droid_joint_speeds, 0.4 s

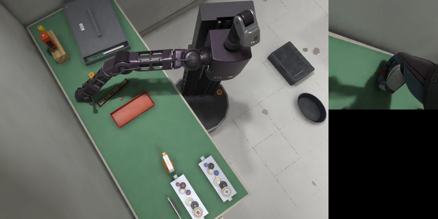R joints 67 95 -138 51 96 -16 73, 108 -766 847, 0 0 -100, -8 -100 0, 4, tips 14 27 90, 15 50 91, 6 37 57, -8 33 51, -18 33 46. Torso joints 703. Base. Camera 558 -317 2234, -25 1 -97, 6 100 0

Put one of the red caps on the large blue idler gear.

[-0.01, 0.46, 0.87, 0.39, -0.70, -0.55, -0.01, 1.00, 0.000, 0.000, 0.000, 0.000, 0.000, 0.000, 0.000, 0.000, 0.000, 0.000, 0.002, -0.003, 0.000, 0.000, 0.000, 0.000, 0.000, 0.000, 0.000]
